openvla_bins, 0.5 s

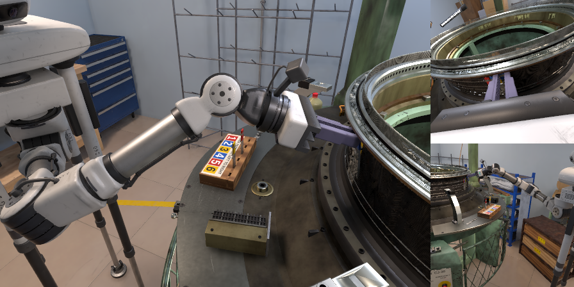R 222 -11 466, 96 29 6, -11 54 -83, 11. Base. Camera 1575, -4 -84 -53

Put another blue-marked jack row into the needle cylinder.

134 132 130 128 124 133 1 128 128 128
